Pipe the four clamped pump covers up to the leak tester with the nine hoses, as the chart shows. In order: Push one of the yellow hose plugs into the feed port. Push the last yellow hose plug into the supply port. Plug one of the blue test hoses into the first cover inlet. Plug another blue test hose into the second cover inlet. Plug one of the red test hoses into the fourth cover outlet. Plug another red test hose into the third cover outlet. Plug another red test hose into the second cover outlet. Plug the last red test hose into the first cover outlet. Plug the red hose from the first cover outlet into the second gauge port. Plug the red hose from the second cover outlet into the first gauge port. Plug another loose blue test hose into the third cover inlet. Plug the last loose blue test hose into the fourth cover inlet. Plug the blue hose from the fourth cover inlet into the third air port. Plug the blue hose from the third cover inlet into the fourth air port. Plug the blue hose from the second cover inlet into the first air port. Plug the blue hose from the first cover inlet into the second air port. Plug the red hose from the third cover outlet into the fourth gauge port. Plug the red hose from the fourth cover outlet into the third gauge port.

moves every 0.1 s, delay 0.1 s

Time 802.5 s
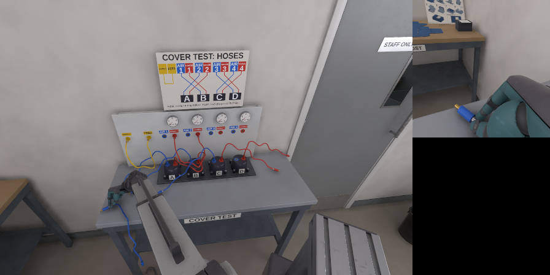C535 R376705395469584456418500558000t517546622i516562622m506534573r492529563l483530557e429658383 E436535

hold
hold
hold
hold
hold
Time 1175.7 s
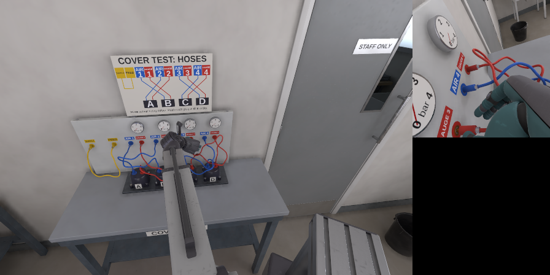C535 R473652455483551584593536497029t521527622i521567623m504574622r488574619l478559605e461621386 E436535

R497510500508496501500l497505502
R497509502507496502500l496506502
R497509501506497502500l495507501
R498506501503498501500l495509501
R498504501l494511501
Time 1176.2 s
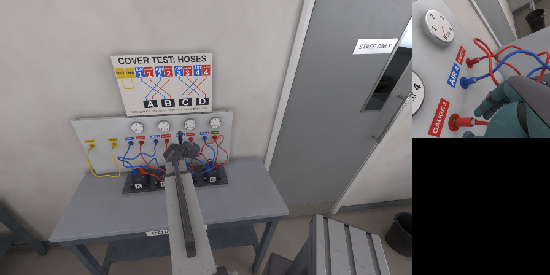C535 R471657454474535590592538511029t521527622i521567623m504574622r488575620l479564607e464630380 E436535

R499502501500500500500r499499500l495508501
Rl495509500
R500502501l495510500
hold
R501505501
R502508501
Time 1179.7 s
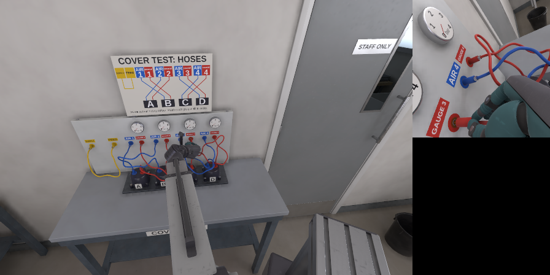C535 R472657456474535590592538512010t523541621i522558622m504574622r487577620l475568608e464631382 E436535

Rt504478500i500510501
Rt499494500i500510501
Rt497505501i502510500
Rt496509501i501503500
Rt497508500i500497500
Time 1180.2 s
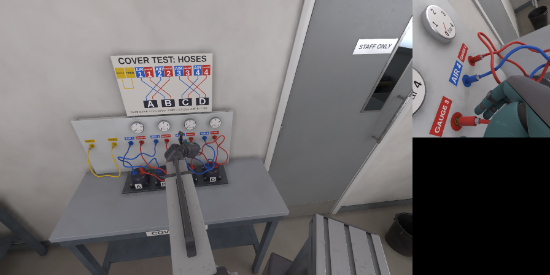C535 R471657456474535590592538512040t525518622i522571623m504574622r487578620l474570608e464631382 E436535

Rt498505500i499494500
hold
Rt499502500
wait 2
R500504498
R500506495
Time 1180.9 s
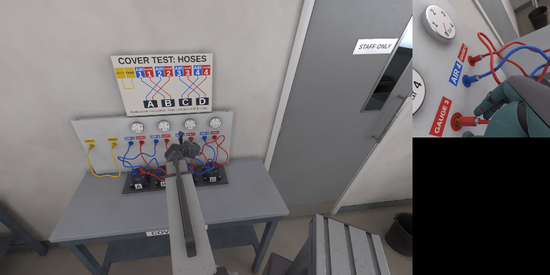C535 R471657456474535590592538512030t522526623i522568623m504574622r487578620l474569608e464631382 E436535

R500506495
R500506497
hold
hold
hold
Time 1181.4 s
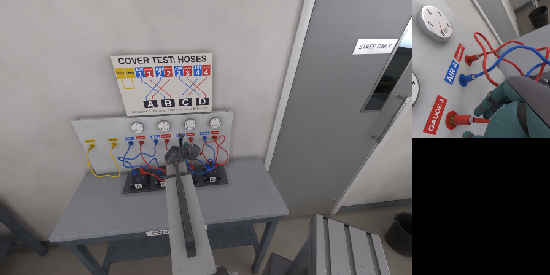C535 R471659454473534590592538513030t521527623i522568623m504574622r489574620l476568608e464632380 E436535

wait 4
Rt500503500i500498500
Rt500518497i499484497
Ri499482496
hold
hold
R499503499
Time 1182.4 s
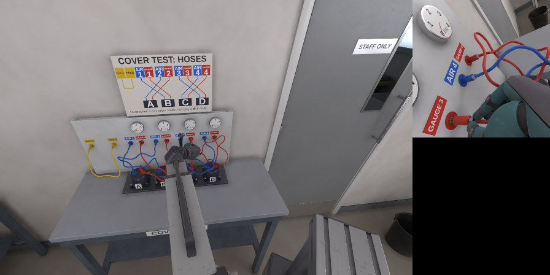C535 R471659454473534590592538513010t521541621i521559622m504574622r489573620l477568608e464632380 E436535

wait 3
R500502499
R500500499
R500499499
R500499499
R500499498
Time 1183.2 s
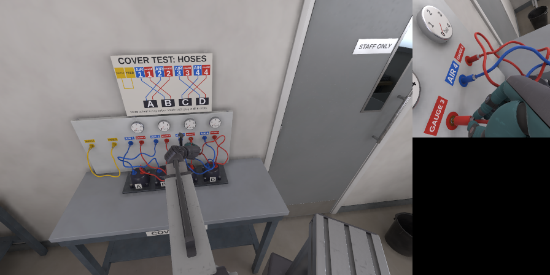C535 R471658454473535590592538512010t521542621i521559622m504574622r489574620l477568608e464631380 E436535

R500499498
hold
R499500499
hold
hold
R499503499
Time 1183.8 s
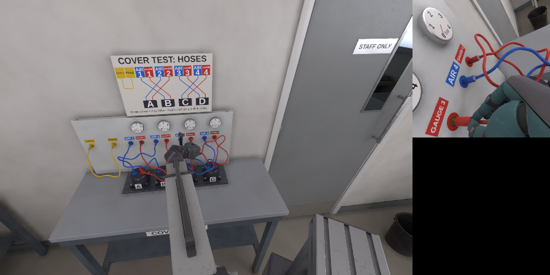C535 R471657454473534590592538512009t521543620i521559622m504574622r488575620l476569608e464631380 E436535

R498505499
R498506499
R498506499
R498506500
R498505502
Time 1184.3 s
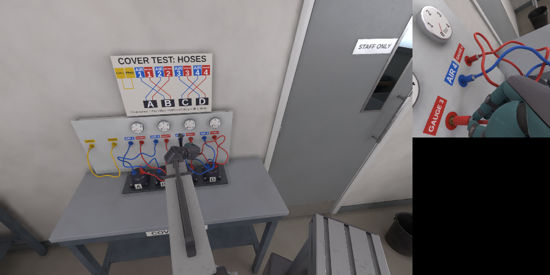C535 R471658454474534590592538513009t521542620i521558622m504574622r489574620l476569608e464632380 E436535

R499504502
R499503502
hold
R498504502
hold
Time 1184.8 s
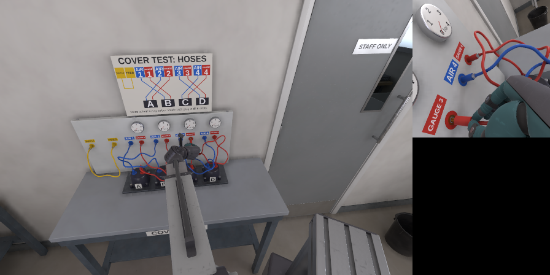C535 R471659455474535590592538512008t521543620i521558622m504574622r488575620l476569608e464632381 E436535

Ri499487495
Ri499483493
R499501502i500487496
R499500502t502503500i500485494
R499499502t503504500i499481492
R499498502t502503500i498481492
R498498503t502503499i498479490
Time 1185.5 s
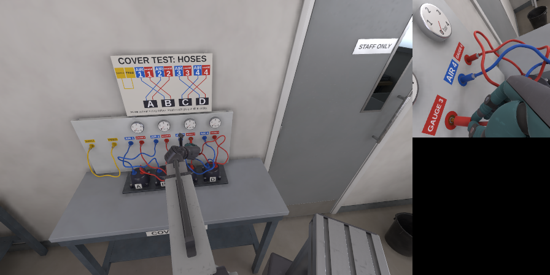C535 R471659455474535590592538512007t521542621i522555621m504574622r488575620l475569608e464632381 E436535

R498498503t502505497
R499498501t501507497i501495498
R500498500i501501500
Rt500508498i500503501
Rt500507498i500501500
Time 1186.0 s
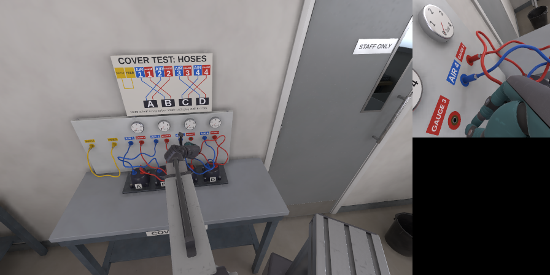C535 R471658455474535590592538512008t522538622i521549619m504574622r487574620l472576608e464631381 E436535

hold
R499500500
hold
hold
hold
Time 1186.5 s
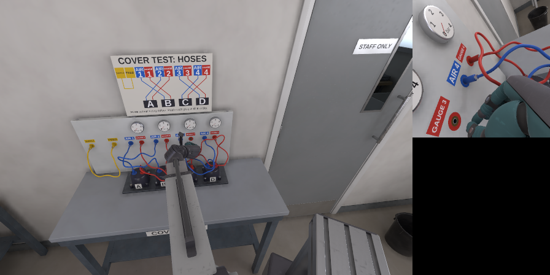C535 R471658455474535590592538512008t522541622i521552620m504574622r487574620l472576607e464631381 E436535

hold
hold
hold
hold
hold
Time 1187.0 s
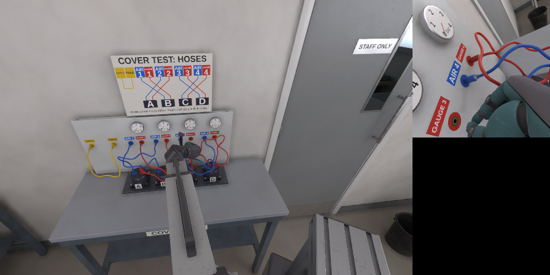C535 R471658455474535590592538512008t522541622i521552620m504574622r487574620l472576607e464631381 E436535

R499498500t499501499i500499500m500494498r500495499l501497500
R498490497t494487500i496514503m502461456r504457459l506472493
R498480494t493484500i495518503m503461451r505457449l509458472
R498473492500499499500m503473459r504470459l508464467
R499470492500498497500i497507500m501496491r501495487l504482471
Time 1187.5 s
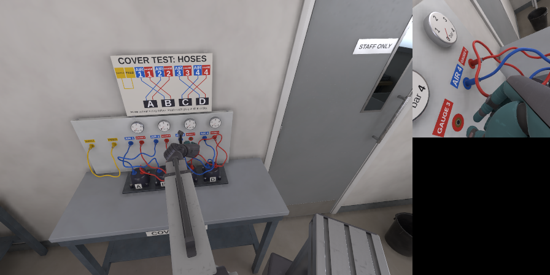C535 R471655454474535590592538512002t519536622i519558622m505547604r489545604l476561606e464628380 E436535

R505472493498495491500m499502506r500500502l501497485
R511476495497492484500m499500507l501499493
R515481496496490478500m500501505
R516484497496489476500m500501503
R517485498495489475500
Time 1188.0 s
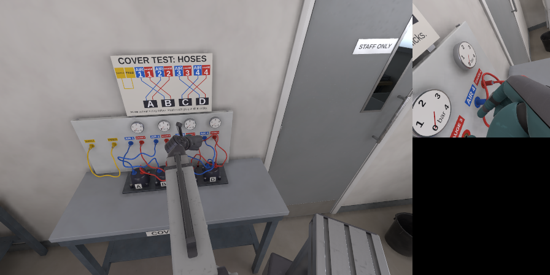C535 R475640450472544585596519521013t515525622i515569623m506535584r492531577l481533572e468618376 E436535

R516486498495490475500m500501502
R515486499495490475500
R515488499495491475500
R513493500495492478500
R511498501495494482500
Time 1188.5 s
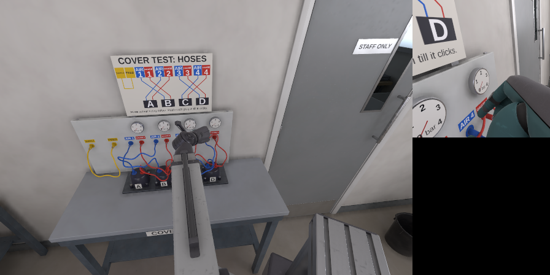C535 R484634449480561576591482538014t515525622i515570623m507536587r492531577l481532571e475613374 E436535

R510502502494495484500
R510505502494495484500
R510506502494495484500
R510506502494495484500
R509506502493495485500
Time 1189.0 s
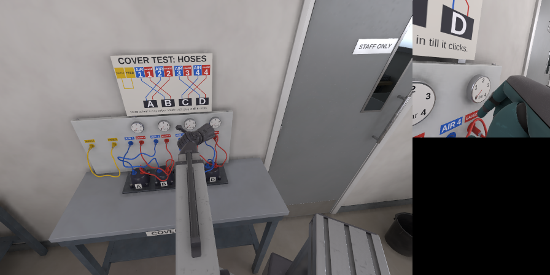C535 R492635449496574567574457552014t515524622i515570622m507536587r492531577l481532571e479614375 E436535

R509506502493495485500
R509506502493495484500
R509506503493495484500
R509505503493495485500
R509505503494495485500
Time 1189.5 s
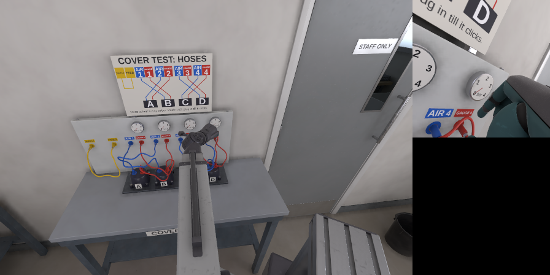C535 R498639450512581557555446564014t515524622i515570622m507536587r492531577l481532571e482616377 E436535

R507505502494496486500
R505505502495497489500
R503503501497498494500
hold
hold
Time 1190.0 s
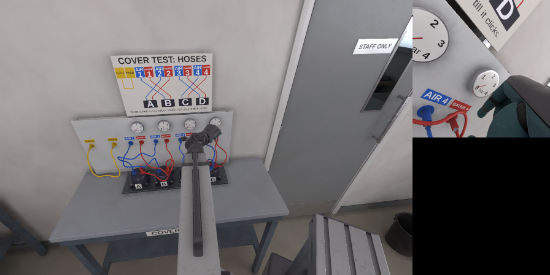C535 R502641451526582551538443573014t515524622i515570622m507536587r492531577l481532571e484617379 E436535

hold
hold
hold
hold
hold
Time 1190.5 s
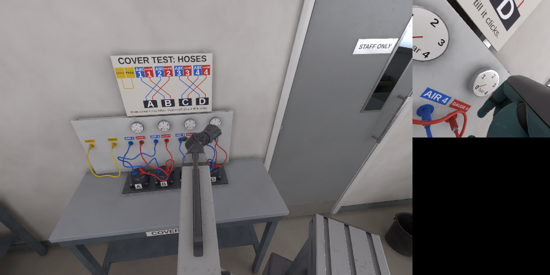C535 R502641451526582551538443573014t515524622i515570622m507536587r492531577l481532571e484617379 E436535

hold
hold
hold
hold
hold
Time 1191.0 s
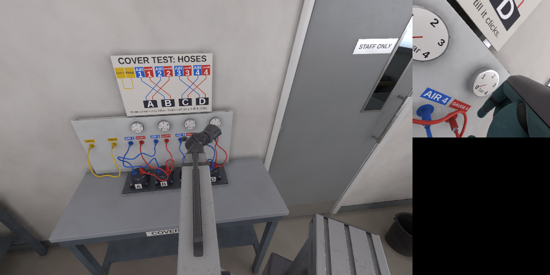C535 R502641451526582551538443573014t515524622i515570622m507536587r492531577l481532571e484617379 E436535

hold
hold
hold
hold
hold
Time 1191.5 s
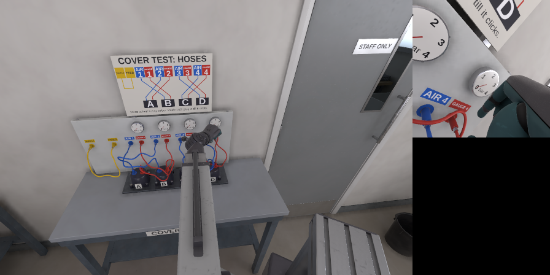C535 R502641451526582551538443573014t515524622i515570622m507536587r492531577l481532571e484617379 E436535

hold
hold
hold
hold
hold
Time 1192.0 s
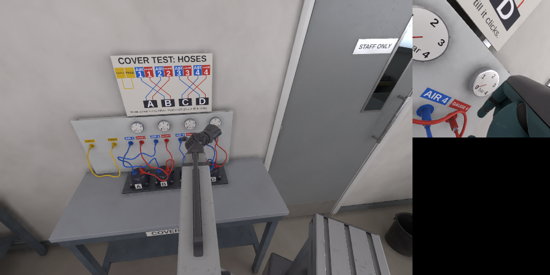C535 R502641451526582551538443573014t515524622i515570622m507536587r492531577l481532571e484617379 E436535

R498500501503501498500t501502500i500503500
R497501502506502496500t501505500i500500501
R496502502507502495500t500504500
R495503502508501495500
R495503502509500496500i500495499
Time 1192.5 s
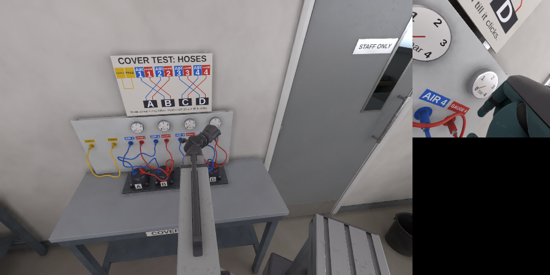C535 R502642452531577556537437568010t515528622i515571623m507536587r492531577l481532571e482621379 E436535

R496502502509500496500t501508498i501489499m500500499r500500499l501500499
R496502502509499495500t500500501i500497500r500501501l501500500
R496503502508498495500t501507498i501493499r500500499l501500499
R497503502508498496500t499496501i499503501r499500501l501500500
R497502502508497496500
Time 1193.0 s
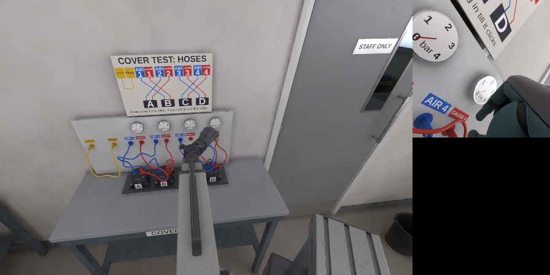C535 R500643453536565567530424557003t515532622i516563622m507536586r492531578l481532571e480630377 E436535

R497502502508496496500t499496501m500500501
R497503502507495497500
R497503502507495497500i500501500
R497502502506495497500
R497502502505495497500
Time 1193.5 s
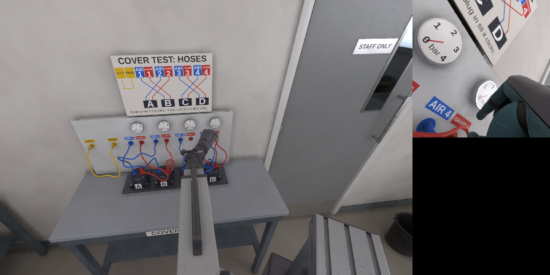C535 R499644455534553578522415548007t515529622i515566623m507536587r491531578l481532570e482637376 E436535

R497502502504495498500
hold
hold
hold
R499502501501498498500
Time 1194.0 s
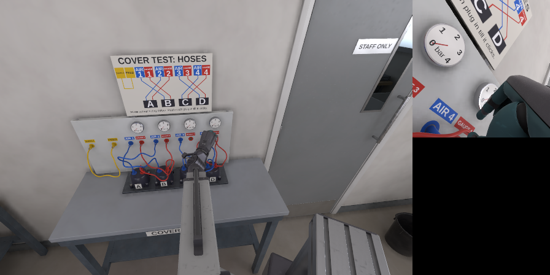C535 R499644456531547583517412544007t515529622i515566623m507536587r491531578l481532570e484641376 E436535

R499505503501496496500
R499507504500494495500
R498508504500494495500
R498508504500494495500
R499507505499494495500
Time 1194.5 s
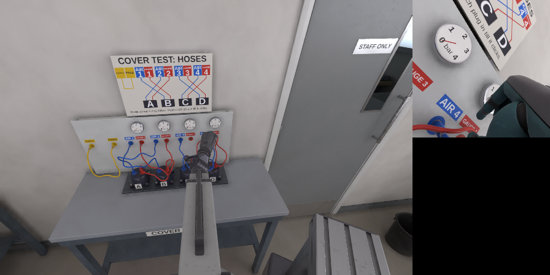C535 R498647457528545585508411544007t515529622i515566623m507536587r491531578l481532570e487644377 E436535

R499507505498494495500
R498507505498494496500
R499507507
R500505510500498499500
R499504511t501500500
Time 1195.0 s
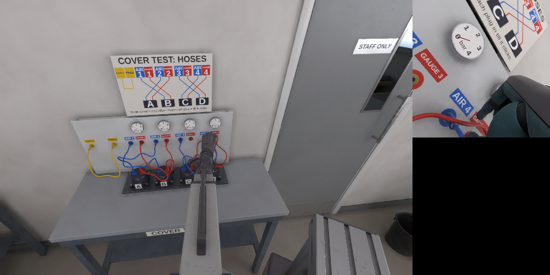C535 R498650459523545586497412547007t514529622i515566623m507536587r491531578l481532570e491647379 E436535

R499503509
R499501506t501499500
hold
hold
R498501500t501500500
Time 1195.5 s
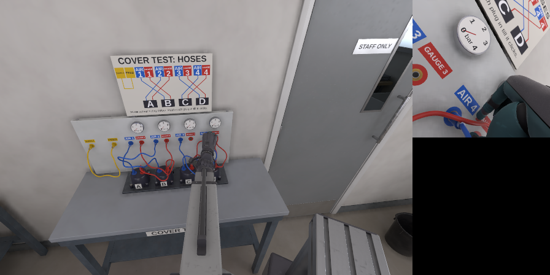C535 R498652464522545587496412547008t515529622i515566623m507536587r491531578l481532570e492648382 E436535

Rt506507500i504498500
Rt507516498i505484496
hold
Ri502488497
hold
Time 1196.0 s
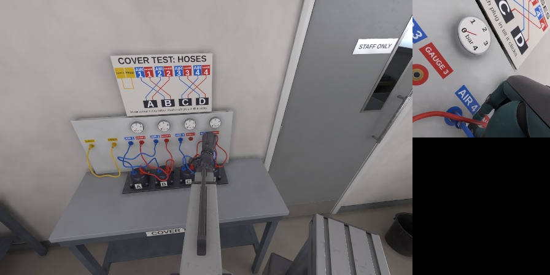C535 R498652463522545587496412547000t521540621i520555621m507536587r491531578l481532570e492648382 E436535

hold
hold
hold
hold
hold
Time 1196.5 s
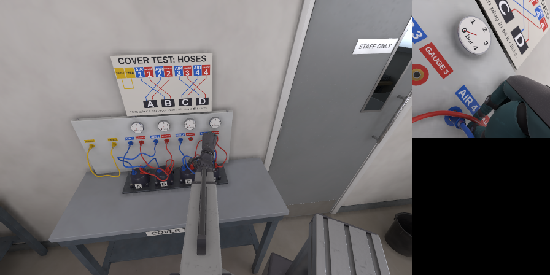C535 R498652463522545587496412547000t522541621i521555621m507536587r491531578l481532570e492648382 E436535

hold
hold
hold
hold
hold
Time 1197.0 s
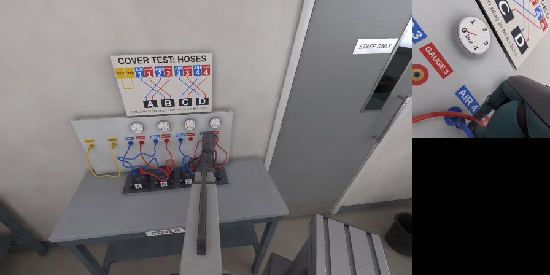C535 R498652463522545587496412547000t522541621i521555621m507536587r491531578l481532570e492648382 E436535

hold
hold
hold
hold
hold
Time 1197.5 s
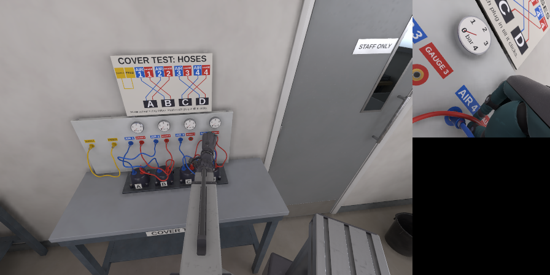C535 R498652463522545587496412547000t522541621i521555621m507536587r491531578l481532570e492648382 E436535

hold
hold
hold
hold
hold
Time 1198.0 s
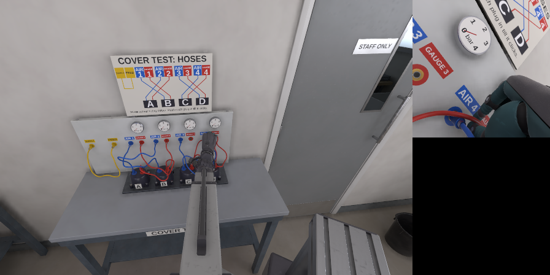C535 R498652463522545587496412547000t522541621i521555621m507536587r491531578l481532570e492648382 E436535

hold
hold
hold
hold
R500496498500502501500
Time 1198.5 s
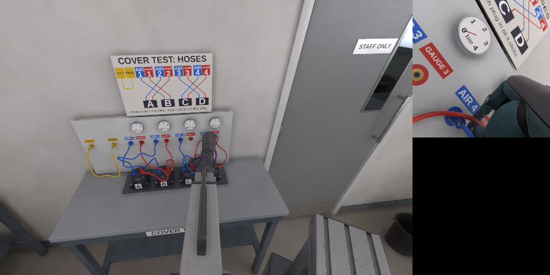C535 R498652463522545587496412547000t522541621i521555621m507536587r491531578l481532570e492648382 E436535

R501492495500503503500
R501490493500504504500
R502490492500504505500
R502489492499504505500
R502489493499504505500
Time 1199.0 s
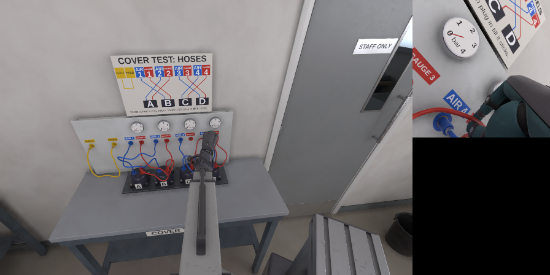C535 R500648460524547585505412547000t522541621i521555621m507536587r491531578l481532570e490644380 E436535

R501490493499503504500
R501490493499503504500
R501488493500504503500
R501487493500505502500
R500485494500506501500
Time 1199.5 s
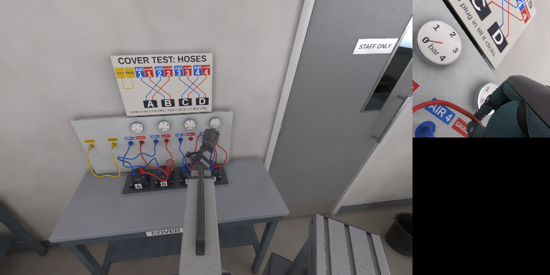C535 R501642457526549583514413548000t522541621i521554621m507536587r491531578l481532570e489639376 E436535

R500484495500506501500
R500484495499506500500
R501484494499506500500
R500483494498506501500
R500482495498506501500
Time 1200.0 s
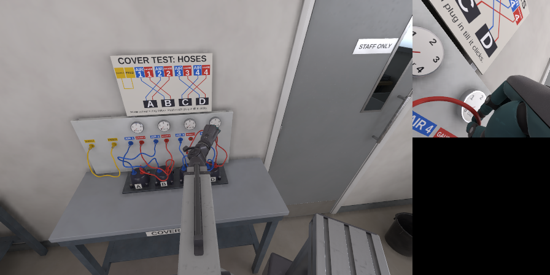C535 R502635454534551579520414547000t522540621i521554621m507536587r491531578l481532570e485632375 E436535

R501482495498506501500
R502481494498506501500
R503479495498507500500
R504476496499508500500
R505476496499508500500
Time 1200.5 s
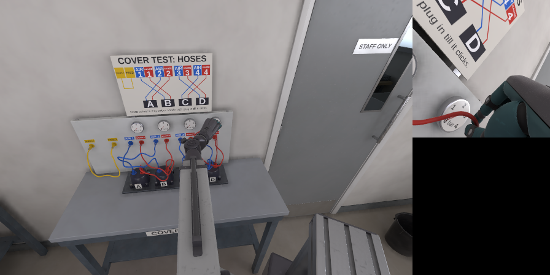C535 R505625451542555572527416548000t522536623i521551620m507536587r491531578l481532570e482622375 E436535

R506476496499508501500
R506477496499507501500
R504480496499506501500
R502489498499504500500
R500497500
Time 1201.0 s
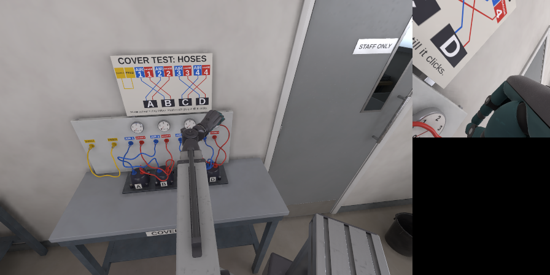C535 R508614449549557566535418546000t522540622i521551620m507536587r491531578l481532570e480612377 E436535

hold
hold
R498500500
hold
hold
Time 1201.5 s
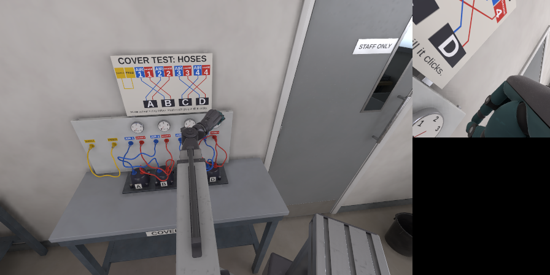C535 R509615449550557565535418546000t522540622i521552620m507536587r491531578l481532570e480611377 E436535

hold
hold
hold
R494503499501500506500t493495501i496507502
R489506497503500511500t493492500i496511502
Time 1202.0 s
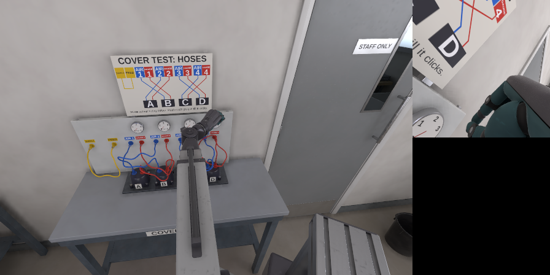C535 R509615449550557565535418546000t522540622i521552620m507536587r491531578l481532570e480611377 E436535

R484508495504501516500t494489500i496513502
R482510495505501520500t498490500i497511501
R480512495505502522500
R479513494504502522500
R479513494503503522500
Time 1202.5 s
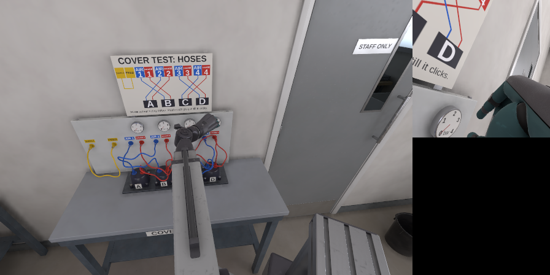C535 R499620447530565569562431538009t515528622i515567623m507536587r491531578l481532570e475611375 E436535

R480513495503503522500
R483514496502504521500
R486516497501504519500
R488517498500505518500
R490518498500506517500
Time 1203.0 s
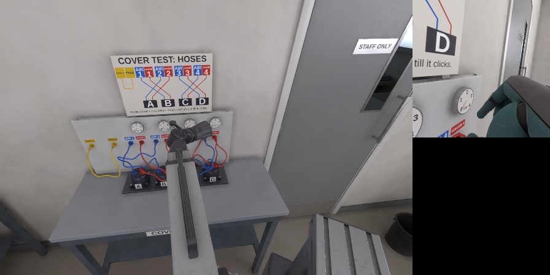C535 R490628445509569571586458530010t515527622i515568622m507536587r491531578l481532570e469610374 E436535

R490519498500506517500
R490519499499506517500
R490519499499507517500
R491518499499507516500
R492516499498506514500
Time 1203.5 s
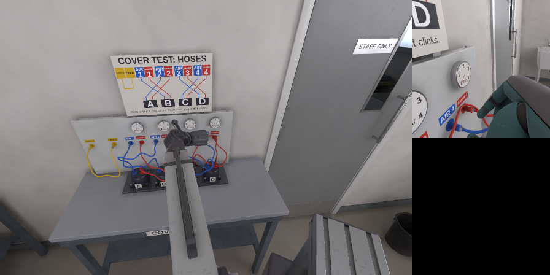C535 R485639444495570571597487519010t515527622i515568622m507536587r491531578l481532570e467612376 E436535

R493512499498505511500
R495507499
hold
hold
R499499500500500500500
R498501501
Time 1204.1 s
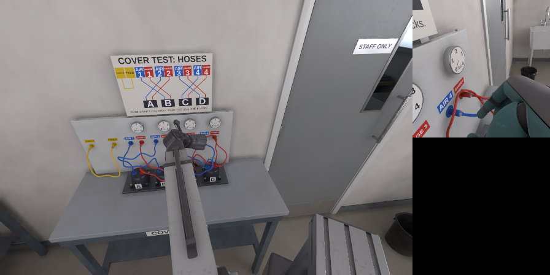C535 R483643443491571570599500513010t515527622i515568622m507536587r491531578l481532570e466613378 E436535

R496508507498499501500
R493517513496497501500
R491524517494496501500
R490526517494495502500
R492525514494496502500
